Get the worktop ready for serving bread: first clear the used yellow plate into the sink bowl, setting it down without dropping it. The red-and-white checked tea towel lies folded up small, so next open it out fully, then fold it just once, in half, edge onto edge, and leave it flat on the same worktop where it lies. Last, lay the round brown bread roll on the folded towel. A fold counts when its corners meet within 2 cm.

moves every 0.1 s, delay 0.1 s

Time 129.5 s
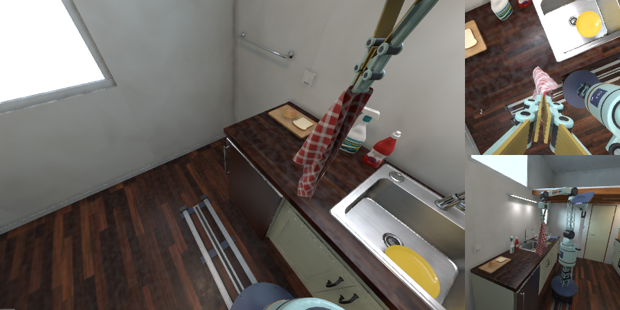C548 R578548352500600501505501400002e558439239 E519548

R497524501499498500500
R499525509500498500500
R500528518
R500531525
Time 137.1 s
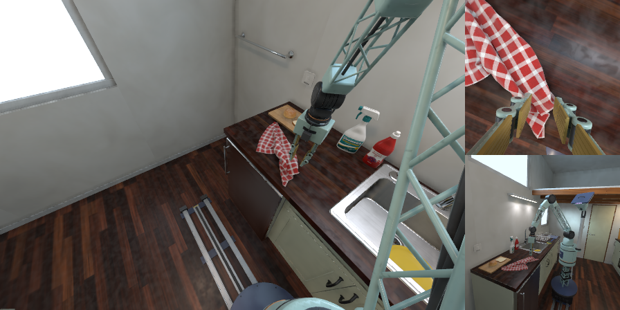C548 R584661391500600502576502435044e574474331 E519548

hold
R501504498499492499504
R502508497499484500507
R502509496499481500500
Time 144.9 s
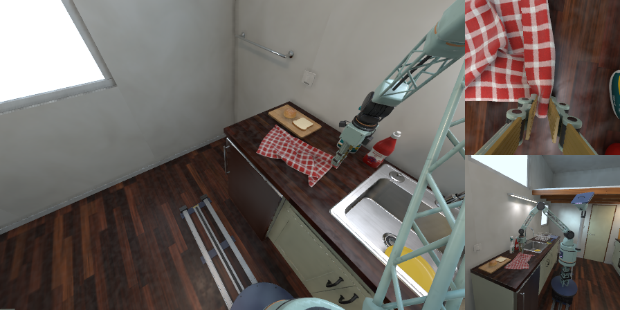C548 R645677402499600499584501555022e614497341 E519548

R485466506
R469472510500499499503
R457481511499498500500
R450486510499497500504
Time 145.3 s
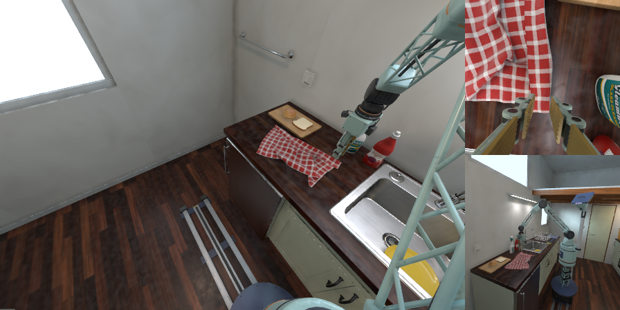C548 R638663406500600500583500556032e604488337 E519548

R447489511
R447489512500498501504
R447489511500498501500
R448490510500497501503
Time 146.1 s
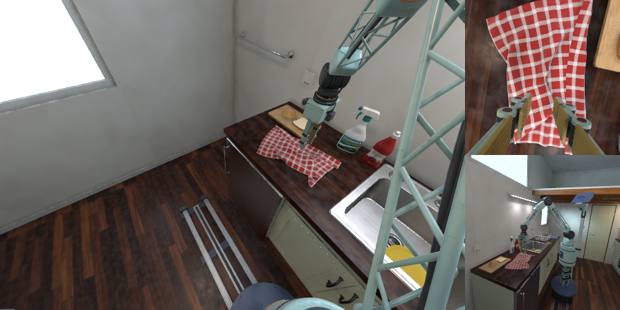C548 R593655416502600500579499561043e575482339 E519548

R447504514
R448508515500498502500
R449511515500497502500
R450513516
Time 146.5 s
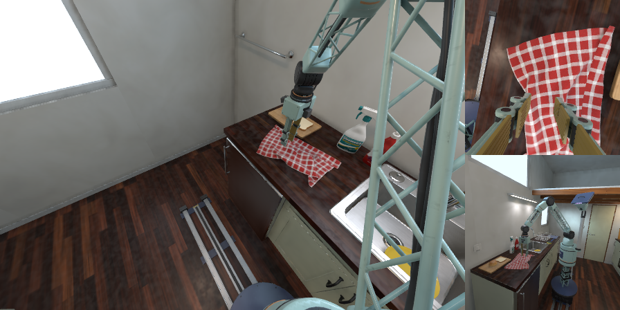C548 R573656421501600500577499563046e566484343 E519548

R450514516501498501500
R451514516501497501500
R458512513
R468510510501499502500
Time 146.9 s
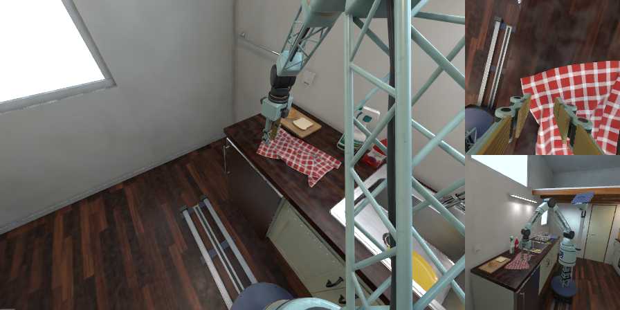C548 R550662428502600499575499567046e551491350 E519548

R483505506501499502500
hold
R500500500
hold
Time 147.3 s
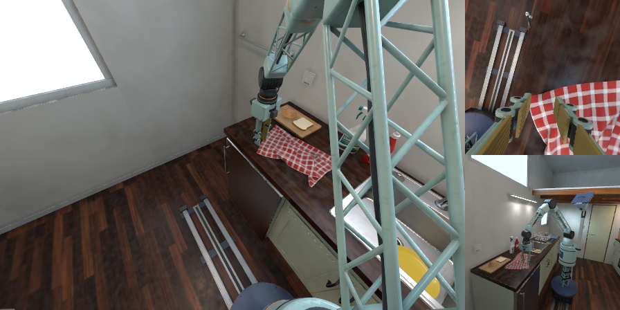C548 R543664430501600500574499567046e548493351 E519548

R500501499500501501500
R503505497500507500500
R504509495500513500500
R504510494500516500500
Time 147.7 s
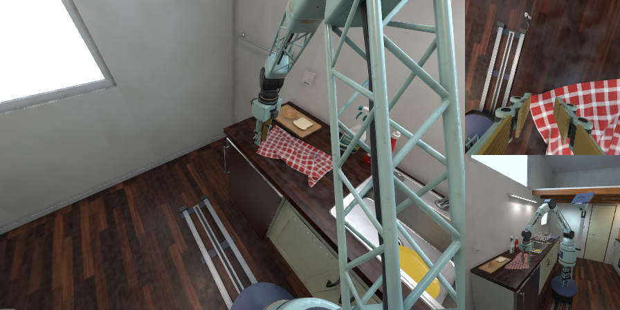C548 R543665430500600500577500564046e548493351 E519548

R505510494500516500500
R504511494500516500500
R504514494500516500500
R503519495500512500500
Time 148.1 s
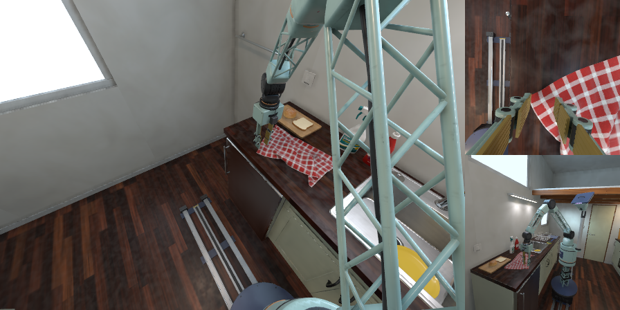C548 R545670427500600500590500544046e549494352 E519548

R502522497500508500500
R501520499500504500500
R501514499
R500506500
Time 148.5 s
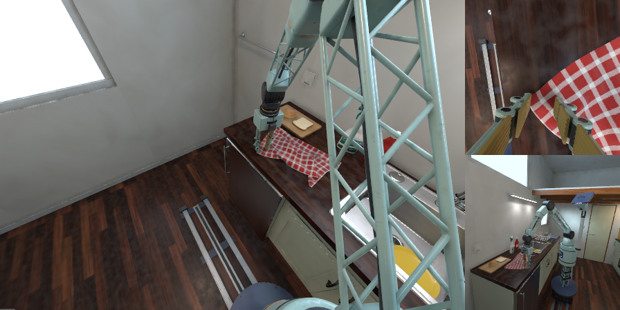C548 R546679426500600499595500531046e550499357 E519548

R500502500
hold
hold
R500502500500500500490
hold
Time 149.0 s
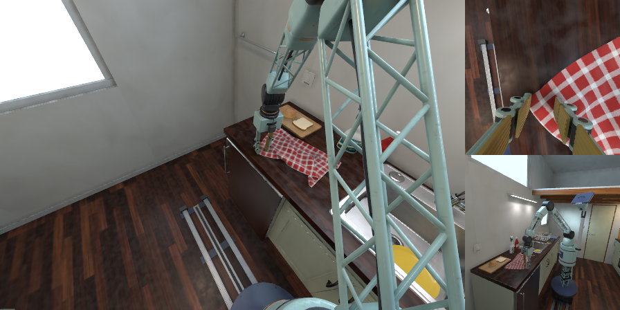C548 R546679426500600500595500531046e550499357 E519548

hold
hold
hold
hold
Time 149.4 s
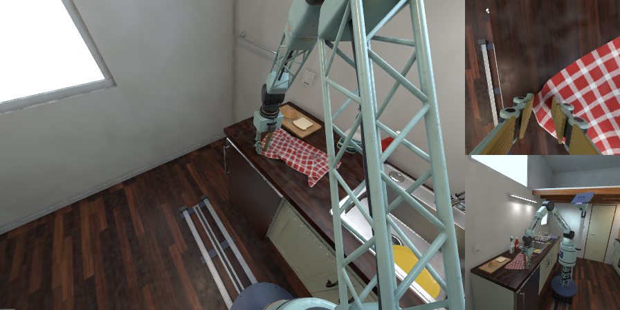C548 R546679426500600500595500531036e550499357 E519548

R500502500500500500490
hold
R500502500
hold
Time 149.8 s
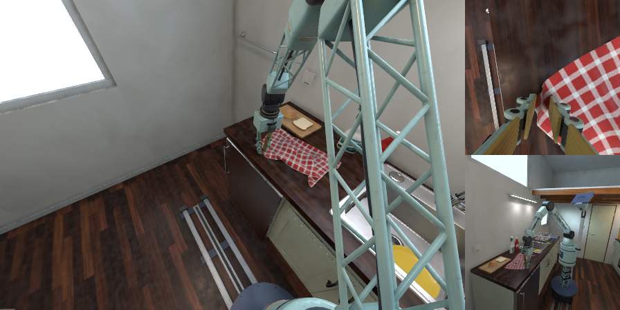C548 R546680426500600500595500531026e550499357 E519548

R500502500500500500490
R500502499500500500490
R500502499
hold
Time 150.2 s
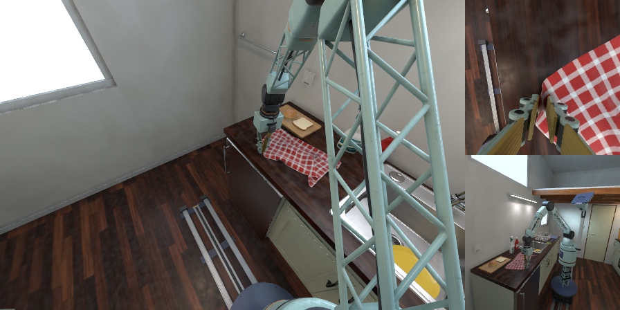C548 R546680426500600500595500531016e550499357 E519548

R500502500
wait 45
R500502500500500499492
hold
hold
R500503500
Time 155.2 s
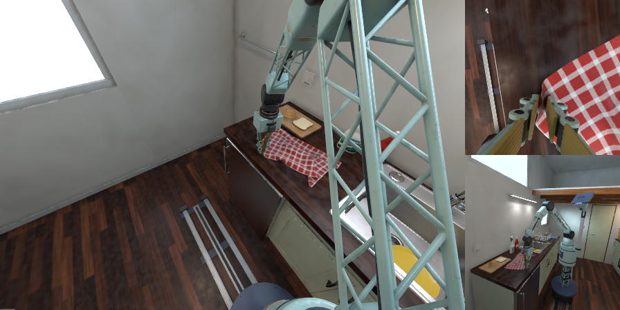C548 R546680426500600500595500531016e550500357 E519548

hold
hold
hold
hold
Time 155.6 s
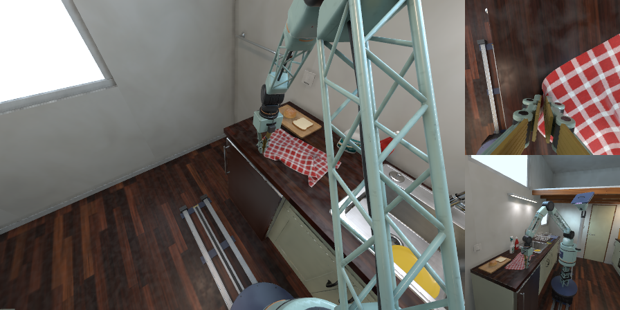C548 R546680426500600500595500531007e550500357 E519548

R500502499500499500495
hold
R501502500500500500500
hold
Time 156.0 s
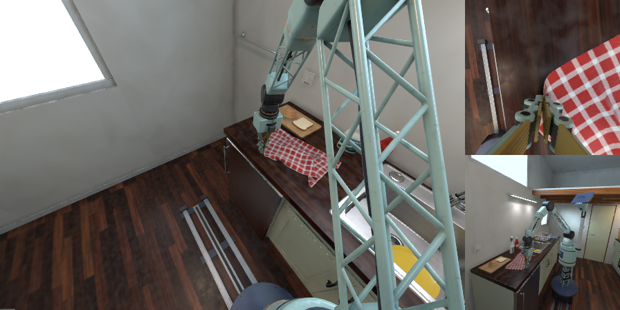C548 R546680426500600500595500531002e550500357 E519548

hold
hold
R495492501500502500500
R490481502500505500500
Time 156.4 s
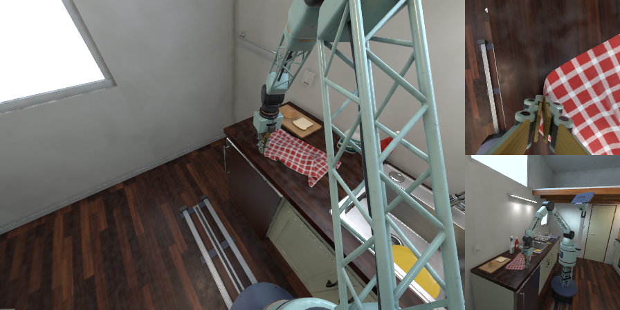C548 R546680426500600500595500531002e550500357 E519548

R486472503500507500500
R484472506500507500500
R478477510499509500500
R472483516499511500500
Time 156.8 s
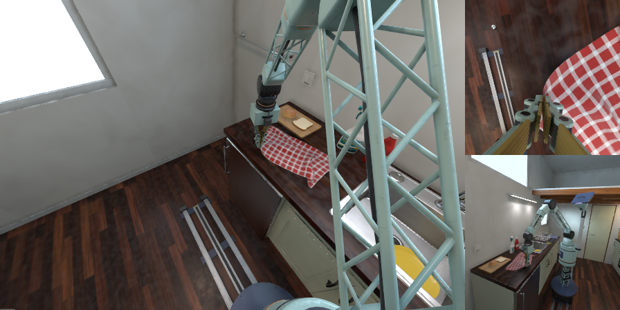C548 R538668429500600500598500519002e545494352 E519548

R467491522500512500500
R465498525500512501500
R466503527501512501500
R470507527501511501500
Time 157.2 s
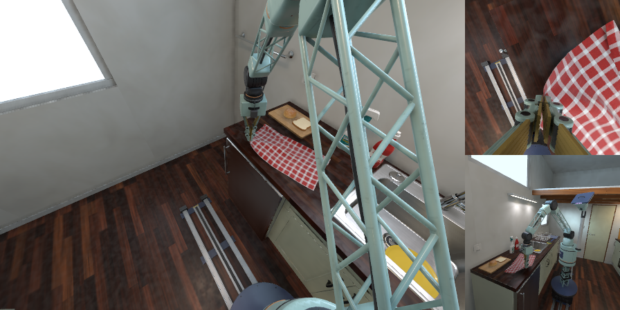C548 R526665437501600499600499503002e539497354 E519548

R477511526502510501500
R483515526502509501500
R488515523502507501500
R491514519501505501500
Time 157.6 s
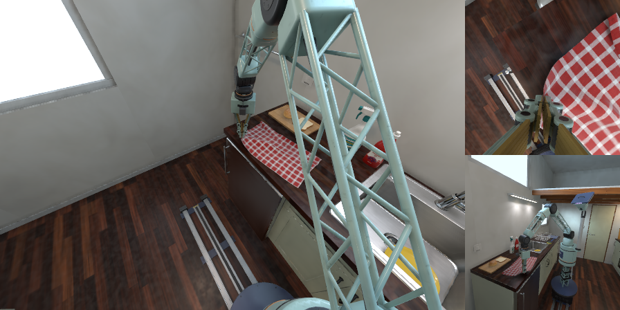C548 R516670448501600499599499489002e533507361 E519548

R496509510501503501500
R499503504
hold
hold
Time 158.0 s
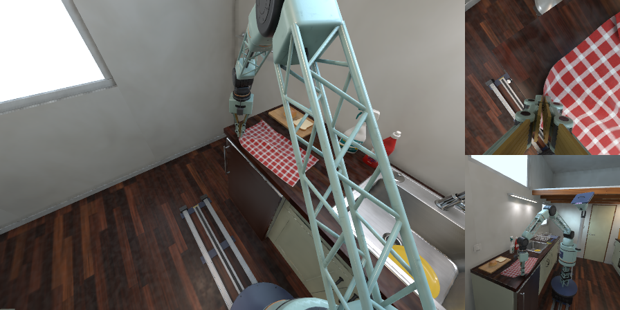C548 R515673452500600500599500485002e531513364 E519548

hold
hold
hold
R502505504
R503510509
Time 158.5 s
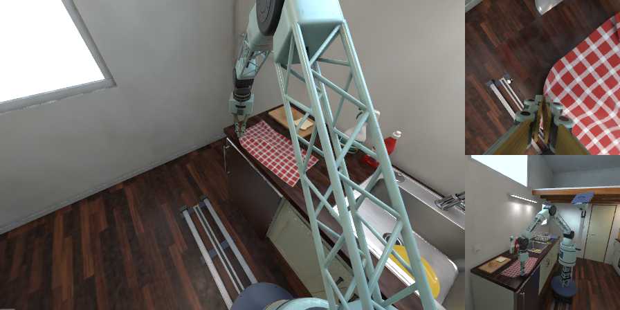C548 R515674453500600500599500485002e532513365 E519548

R503514510
R502513509
R502510506
R501509504501500500510
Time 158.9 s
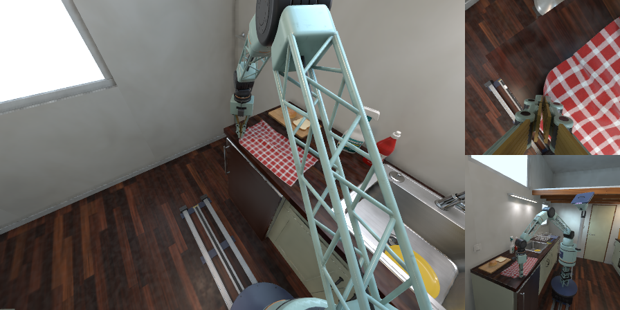C548 R516678456500600499599500485002e532518368 E519548

R500505502501500500505
R498502501501500500512
R496501500
R494501500500500500522
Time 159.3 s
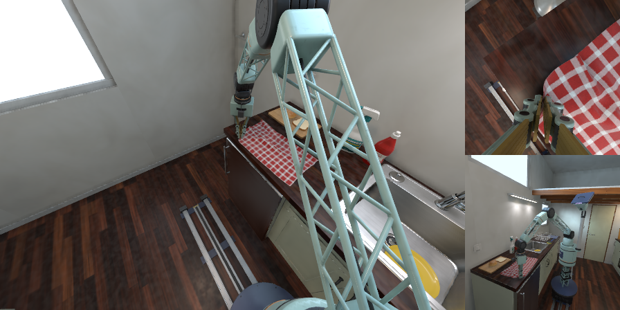C548 R515680457500600500599500485006e532519369 E519548

R493500501
R493501501500500500522
R493501501
R493501501500500500515
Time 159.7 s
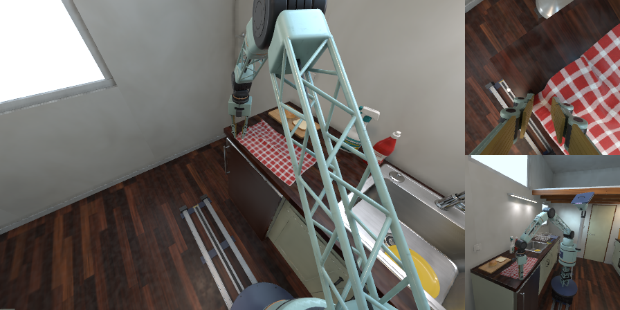C548 R513679457500600500599500485038e530519368 E519548

R493501501
R493501500
hold
R498500500
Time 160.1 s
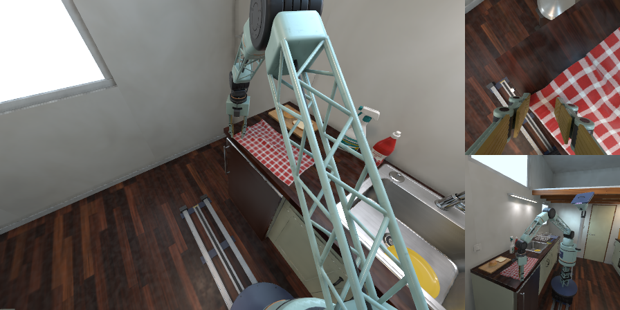C548 R510679458500600500599500485050e529520368 E519548

R499491500
R500480500500500500496
R508470497500497500497
R518470492500494500491
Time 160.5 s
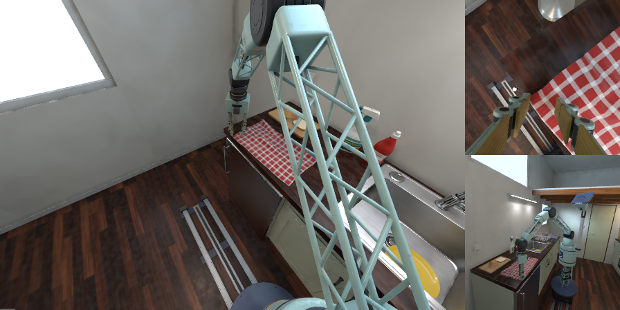C548 R511674458500600500599500485048e529518367 E519548

R531478485500491500500
R540485481500487500489
R545489480499485500500
R546489479499485500493
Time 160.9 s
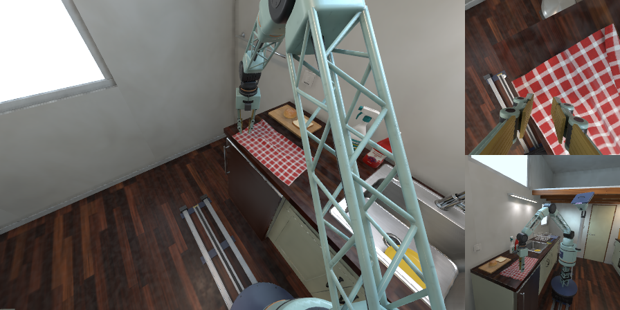C548 R527664450500600501600500504035e539504359 E519548

R545490479499486499500
R546491478499486499495
R545494478498485499500
R545497477498485499495
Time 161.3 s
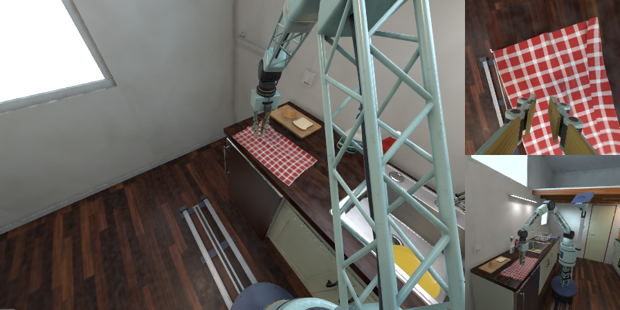C548 R546661441499600501597501526025e551495354 E519548

R545501477499486499500
R545503476499487499495
R544506475499487498500
R543509475499487498496
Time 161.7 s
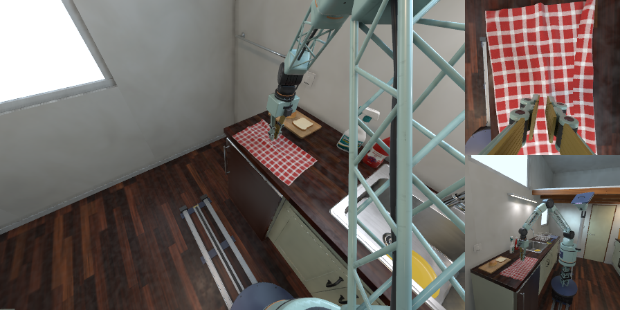C548 R565662430499600501589500545015e562491349 E519548

R542509475499488499500
R542509476499488499500
R535508480499490499500
R526506485499492499500
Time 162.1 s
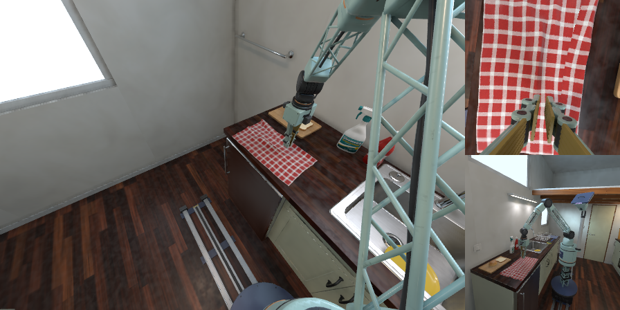C548 R582666420499600501580500560011e573489347 E519548

R514504492
R504502497499499498503
R500500500499500498503
R500500500499500499503
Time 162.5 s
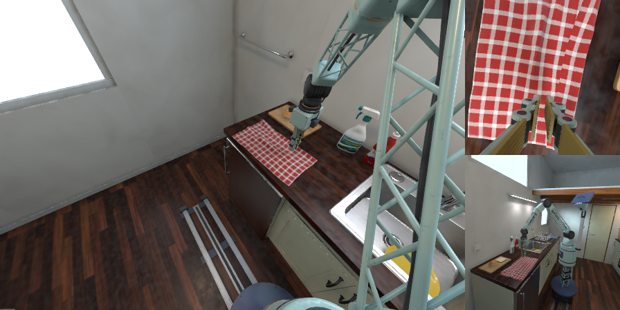C548 R586667418500600501577500563011e575489346 E519548

R500500500499500500503
R499500500500500500495
hold
R500500500
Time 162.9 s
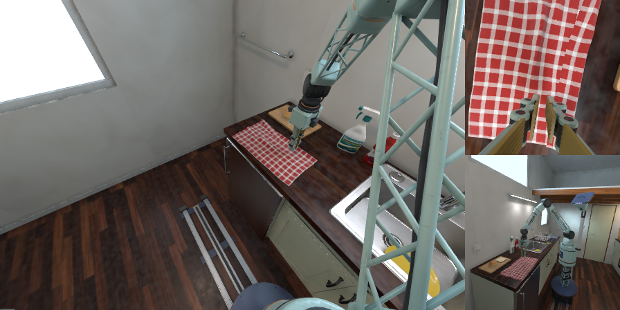C548 R586667418500600500577500563011e575489346 E519548

hold
hold
R501510499502501498500
R502521497503501495500
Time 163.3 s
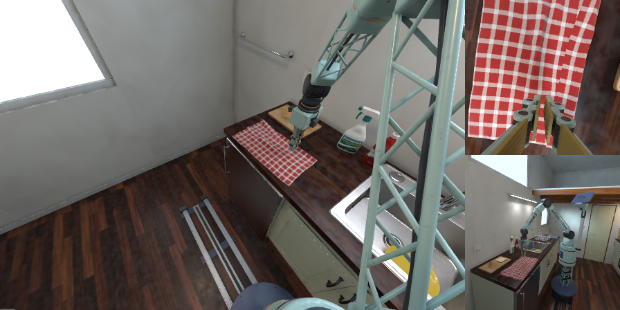C548 R586667418500600501577499563007e575489347 E519548

R502527497505501494500
R501526497505501494500
R500520497504501495500
R500514499502500498515
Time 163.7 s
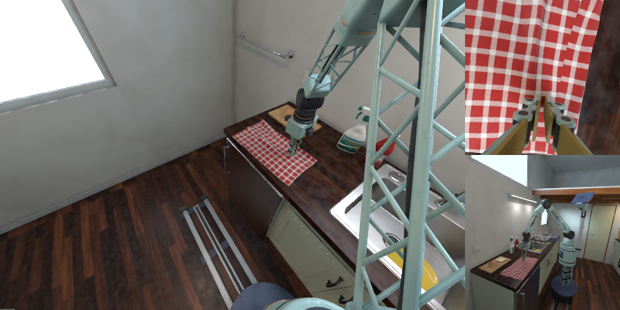C548 R587678417508599506578490562007e573492350 E519548

R503506501499500501500
R506501504497500503531
R507501505497500503500
R507501505498500503523
